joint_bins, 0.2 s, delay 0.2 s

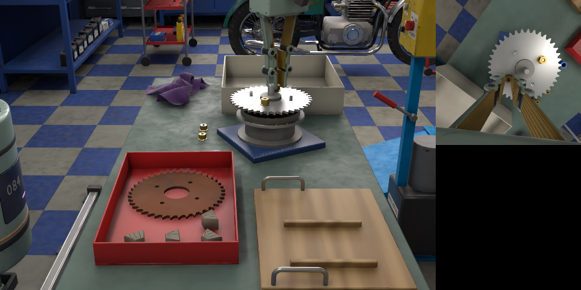R joints -21 36 106 0 38 -102, 728 262 149, 0 0 -100, -84 -55 0, 16. Torso joints 158. Camera 635 -1069 561, -4 91 -41, 100 4 -1

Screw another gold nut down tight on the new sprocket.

128 128 128 128 128 193 14 128
